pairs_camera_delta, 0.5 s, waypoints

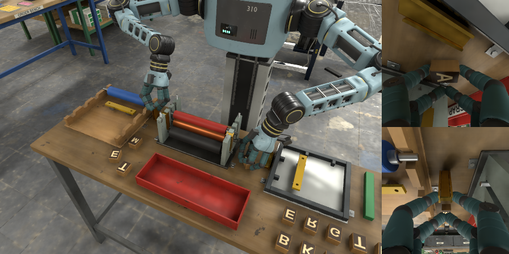R -139 -73 928, -19 93 32, 89 29 -34, 15, tips 19 -15 130, 19 16 131, -19 6 127, -19 -6 127. L 176 105 808, -37 71 60, 8 67 -74, 36, tips 19 25 131, 19 -27 131, -19 -7 126, -19 7 126. Base. Camera 1469, -1 -74 -67

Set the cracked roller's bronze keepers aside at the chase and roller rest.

R: position x=+0 y=+0 z=+0 grip=-15 thumb thumb_x=+0 thumb_y=+15 thumb_z=-6 index index_x=+0 index_y=-24 index_z=-11 middle middle_x=+0 middle_y=-12 middle_z=-6 ring ring_x=+0 ring_y=+12 ring_z=-7 | L: position x=+7 y=-17 z=+6 rotation rx=+0.1 ry=+19.8 rz=+17.6 grip=-15 thumb thumb_x=+0 thumb_y=-14 thumb_z=-4 index index_x=+0 index_y=+22 index_z=-6 middle middle_x=+0 middle_y=+0 middle_z=-1 ring ring_x=+0 ring_y=+0 ring_z=+0 | base forward=+0 left=+0 turn_left=+0.0
